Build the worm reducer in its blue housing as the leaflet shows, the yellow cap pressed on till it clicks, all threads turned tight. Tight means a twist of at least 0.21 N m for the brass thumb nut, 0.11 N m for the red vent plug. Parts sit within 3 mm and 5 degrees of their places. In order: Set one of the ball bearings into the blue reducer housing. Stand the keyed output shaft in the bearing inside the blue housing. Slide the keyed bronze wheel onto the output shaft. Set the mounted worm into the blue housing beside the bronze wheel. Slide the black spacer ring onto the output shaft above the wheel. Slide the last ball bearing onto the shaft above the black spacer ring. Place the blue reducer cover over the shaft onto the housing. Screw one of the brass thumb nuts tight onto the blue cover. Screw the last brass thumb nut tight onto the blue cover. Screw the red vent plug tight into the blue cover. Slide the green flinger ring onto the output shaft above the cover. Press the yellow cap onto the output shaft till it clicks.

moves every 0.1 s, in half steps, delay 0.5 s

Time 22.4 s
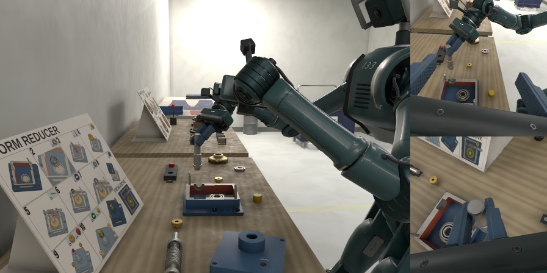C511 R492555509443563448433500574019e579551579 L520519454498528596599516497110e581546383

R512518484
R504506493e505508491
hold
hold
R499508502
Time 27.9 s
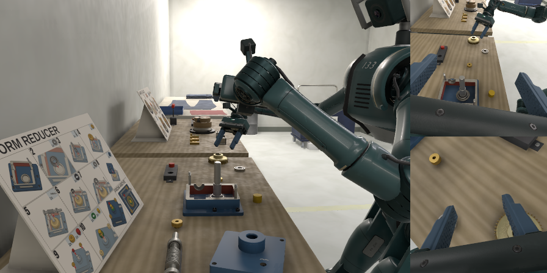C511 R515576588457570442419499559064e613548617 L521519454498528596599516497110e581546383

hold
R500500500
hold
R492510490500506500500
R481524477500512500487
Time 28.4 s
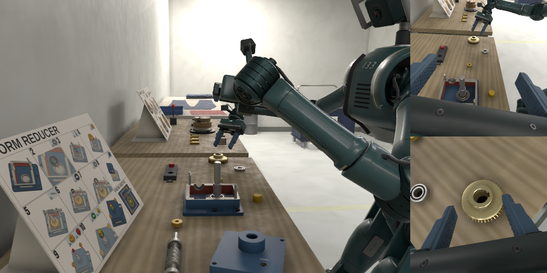C511 R515580607459570442418500558064e609545616 L520519454498528596599516497110e581546383

R477532469501512498500
R477532472501508498500
R484522481
R492514490
R497506498
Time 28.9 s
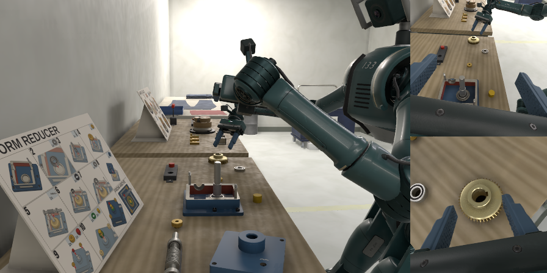C511 R514581606458571443419500559064e609545616 L521519454498528596599516497110e581546383

hold
hold
R500498500500500500460
R500498500500500500460
R500500500500500500460
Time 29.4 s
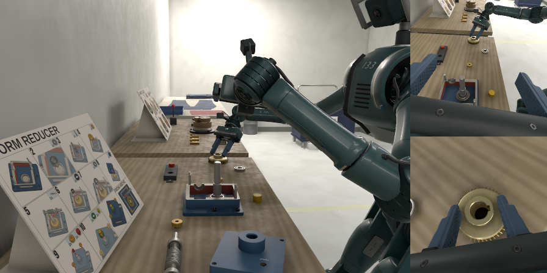C511 R509587601455571446423500564051e607548613 L520519454498528596599516497110e581546383

R500500500502500501490
R500500500502500501490
R500490500500500500490
R500480500
R499466486501506503500
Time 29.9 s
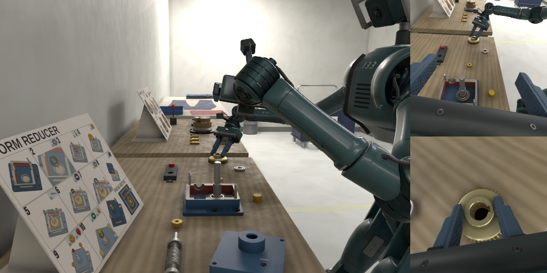C511 R509587600455571446423500564040e607548613 L521519454498528596599516497110e581546383

R499456464501512503500
R504452437499518502500e528508508
R503452418499524502500
R504452406499526502500
R505454400499526502500
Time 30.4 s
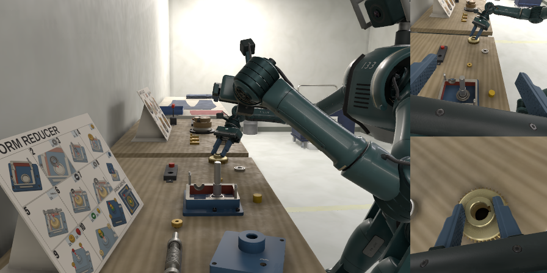C511 R509587600456572446423501564039e607548614 L520520455498528596599516497110e581546383

R506456398497526501500
R506458398497526501500
R505458400498528503500
R505458400498528503500
R508460399497526501500
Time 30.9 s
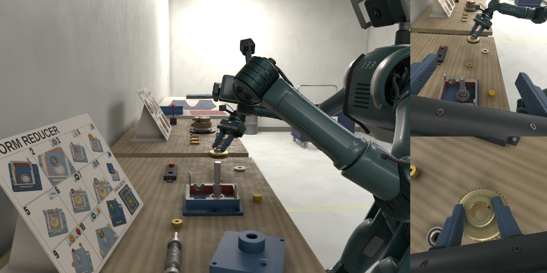C511 R510577584447572455435499576039e613549616 L520519455498528596599516497110e581546383

R507460401497526501500
R508462399499528502500
R507462401499528502500
R508462399499526502500
R507462401499526502500e425488416
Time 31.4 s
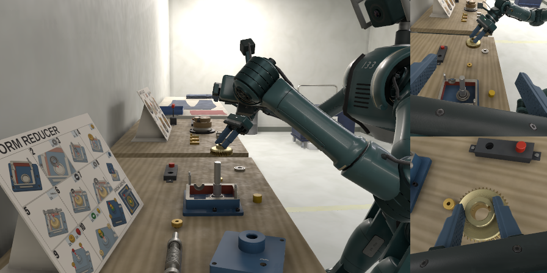C511 R511567558437571470456499590039e608553610 L520520455498528596599516497110e581546383

R508464399499524502500e420458428
R507466404499522502500e423436439
R508474423499514502500e439438453
R508482441e459452468
R504490470e479472485
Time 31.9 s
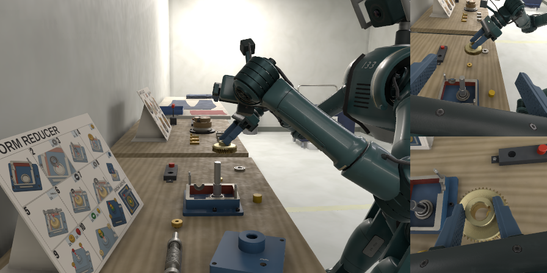C511 R513559532431571486479500598039e591557592 L520520454498528596599516497110e581546383

R503492488
R502496501500500500500
hold
R501496498
R495496485e491486492
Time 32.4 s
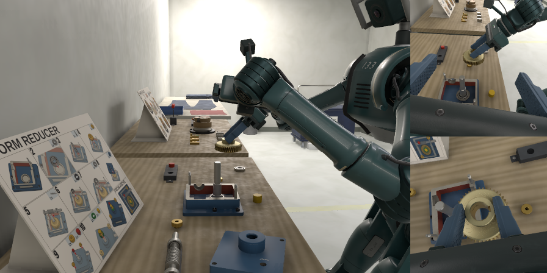C511 R515552510430571497495500600039e574544577 L520520454498528596599516497110e581546383

R487496468e481470481
R481494455e475460473
R478494451e473456467
R477496449e475458464
R476496450501498503500e479460461
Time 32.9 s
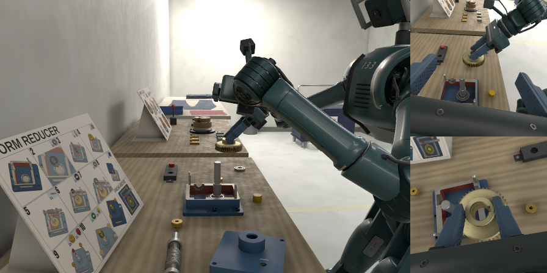C511 R514552508430571496495500600039e573543577 L520520454498528596599516497110e581546383

R481504458e486474466
R487510471e494492475
R495518485e499502490
R500518496e499496502
R502526501500500500500e499492506
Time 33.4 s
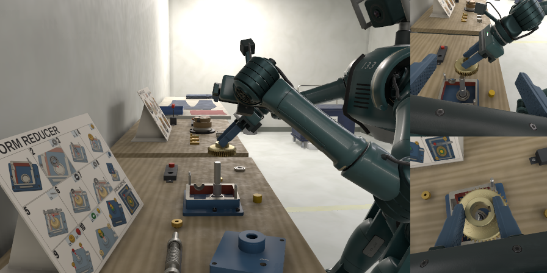C511 R509553496430571496495500600039e567534569 L520520454498528596599516497110e581546383

R501536503e501502506
R502546501e505514503
R504552500e503512502
R503544499e501500503
R502534501e499498502
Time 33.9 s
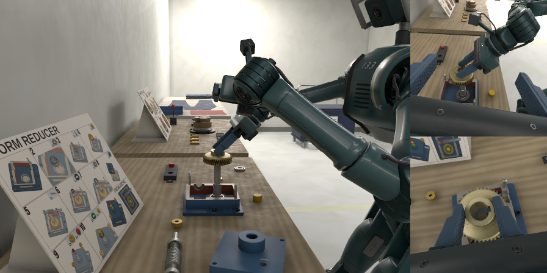C511 R506557491429571496494500600039e565531564 L520520454498528596599516497110e581546383

R502526501e502504501
R503526502e503510499
R502530501
R502536501
R503530499
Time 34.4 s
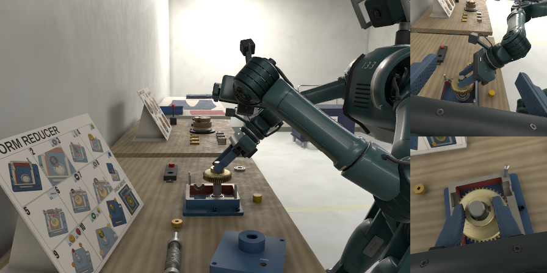C511 R506570491430571496494500600039e566533565 L520520454498528596599516497110e581546383

R502516501e499498497
R502504501e496490500
Re497492501
hold
hold
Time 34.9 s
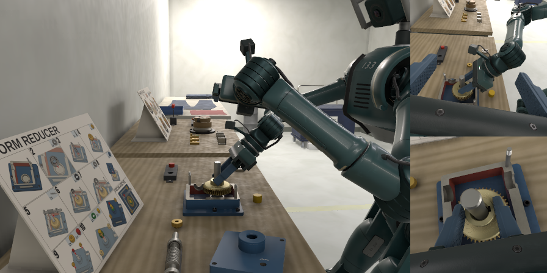C511 R506580491430571496494500600039e567536565 L520520454498528596599516497110e581546383

R502496501
hold
hold
hold
hold
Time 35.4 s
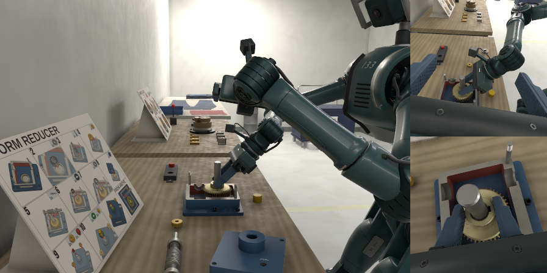C511 R506581491430571496494500600039e567535565 L520520454498528596599516497110e581546383

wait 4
R500500500500500500514
hold
hold
hold
R507496500 L495508492496500500460
R518484502 L483522478489498498460
R528472503 L469540462482498496460
R534466502 L458556446474496493460
R536466510500498500500 L452566437469496493460
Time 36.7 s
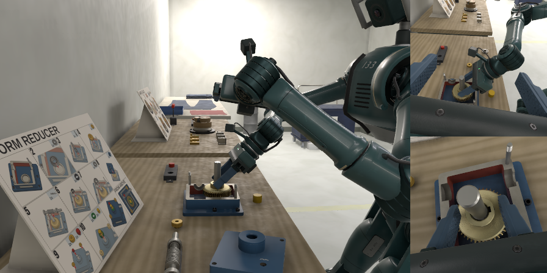C511 R506581491430571496494500600053e567535565 L521519454498528596599516497110e581546383

R541472525500492500500 L447570433466494494460
R542476549501486498500 L447570433465494492463
R538478575501482498500 L450570432464494494500
R524478595500480500500 L448570431464494494500
R503480603500478500500e552470621 L448570431465494495500
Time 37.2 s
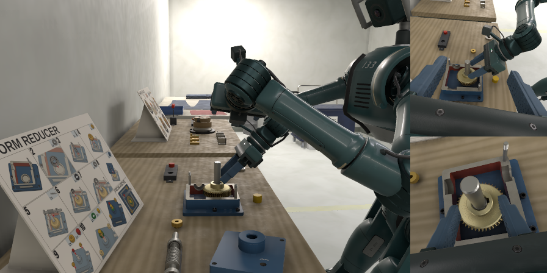C511 R511576491430571496494500600053e566534567 L515527447498539592599513497080e580542382

R483482604500476500500e559460614 L448570431466492494500
R468482602500476500500 L448570431465492495500
R461484598500478500500 L447570433465492495500
R458486599500478500500 L449570434465492495500
R465488591500482500500 L456564442472494497500
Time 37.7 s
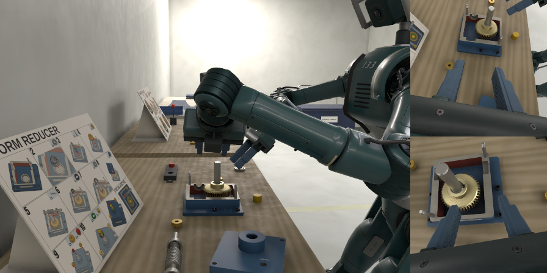C511 R521569506431571487482500598053e572530587 L502545429497565576600506499035e573536383

R476490577500488500500 L465550457484496500500
R488492551 L476534474
R495496523 L488518488
hold
R500502500 L497500501
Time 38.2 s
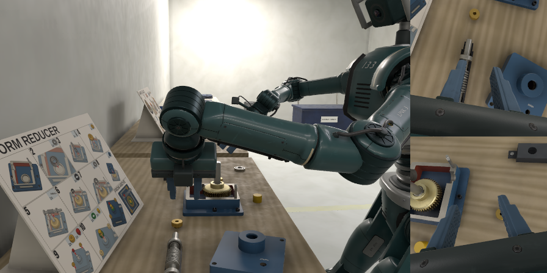C511 R513565532435571473462500592053e587521611 L489563411498585553600500504034e563532390

hold
hold
hold
L501508494493500500500
L504514490484500500500
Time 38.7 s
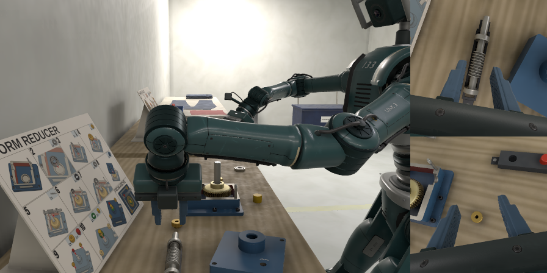C511 R510563543436571470457500590053e594518617 L484571405498588547600500506034e558530394

L503520488480500497500
L503522488480502497500
L503522488479502499500
L505524489478500501500
L504522490479500499500
L501522491479500499500
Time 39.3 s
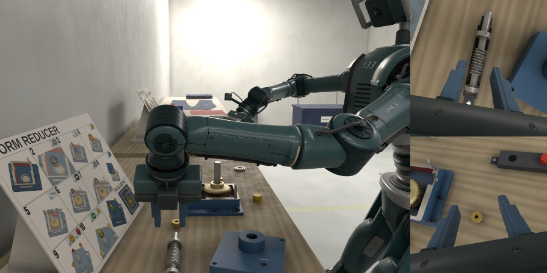C511 R510563543436571470457500590053e594518617 L484573404497591542600500506034e559531394

R500500500 L500522493479500499500
L502524492478500498500
L502522492478500498500
L500524493479500499500
L500530493484500500500
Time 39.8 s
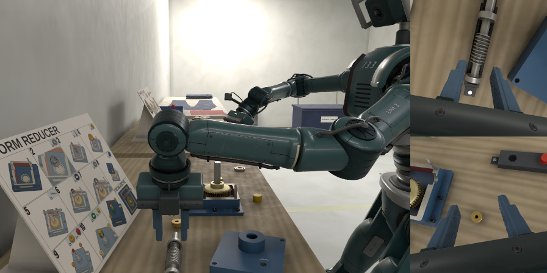C511 R510563543436571470457500590053e594518617 L485578400499597525600500505034e560532393

L500536496487502499491
L502542497
L501544498497500501500
L501530498
L500514500
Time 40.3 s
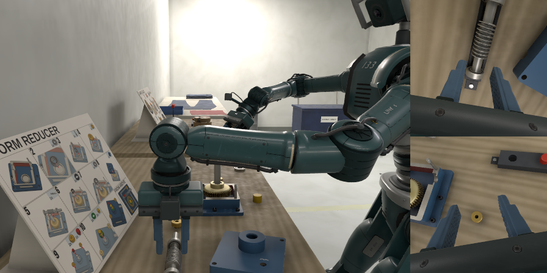C511 R510563543436571470457500590053e594518617 L485584398500600506600500505034e560533393

L500504500
hold
hold
L500500500500500500475
hold
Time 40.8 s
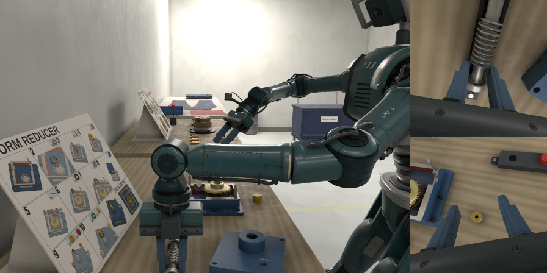C511 R510563543436571470457500590053e594518617 L485594398500600500600500504025e560536395

hold
hold
L500496500
L500478500
L501458503
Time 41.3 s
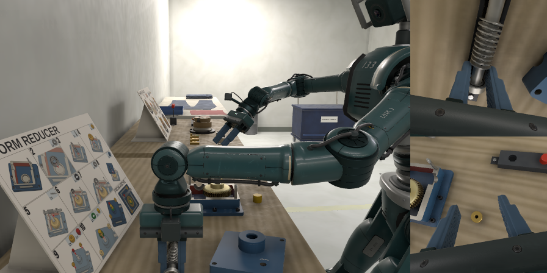C511 R510563543436571470457500590053e594518617 L485595398500600500600500504017e560536395

L502450520
L505454541
L509460566e497506505
L511460586
L511464596
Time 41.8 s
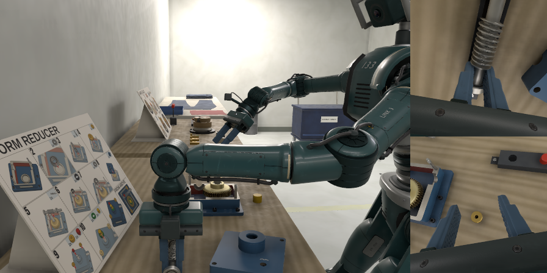C511 R509563543436571470457500590053e594518617 L485592397500600499600500504014e560536395

L512464599
L513470602
L513474602
L513476602
L512478603503500499500
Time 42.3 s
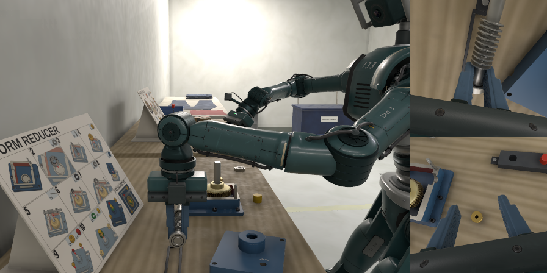C511 R510563543436571470457500590053e594518617 L487582412500600499600500504014e560535395

L513482602e473492540
L512486603e472482539
L513488602e470484545
L513492604e471486551
L513496602e472484553
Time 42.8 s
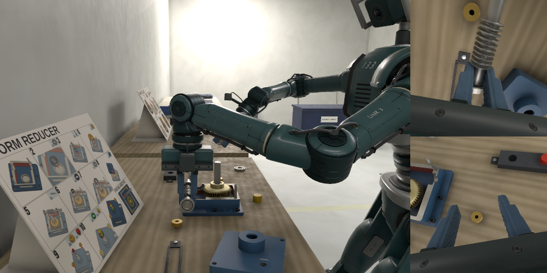C511 R510563543436571470457500590053e594518617 L490575439500600499600500505014e554537402

L511500596
L510504576
L508506556
L504502528
hold
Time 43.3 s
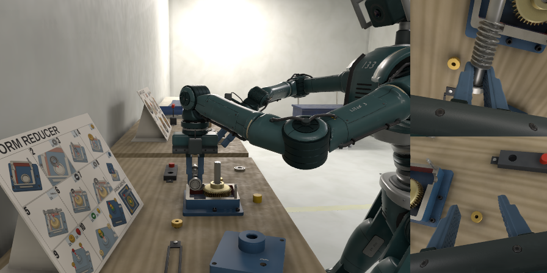C511 R510563543436571470457500590053e594518617 L493573466500600499600500505014e547534414

hold
hold
L502514501503500499500
L502530501
L503542499
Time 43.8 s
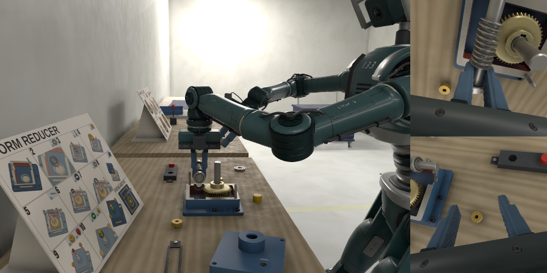C511 R510563543436571470457500590053e594518617 L495574481500600499600500505014e543533425

L502542501
L502534501
L500524500
L500520500
L500520500
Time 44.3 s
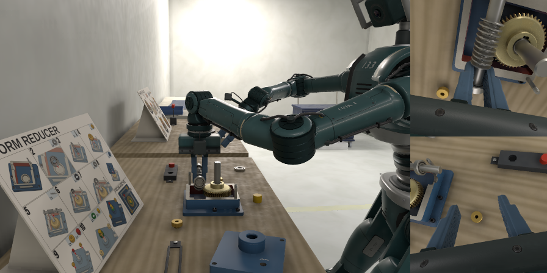C511 R510563543436571470457500590053e594518617 L495578480500600500600500505014e544535425

L500520500
L500514500
L500508500
hold
hold
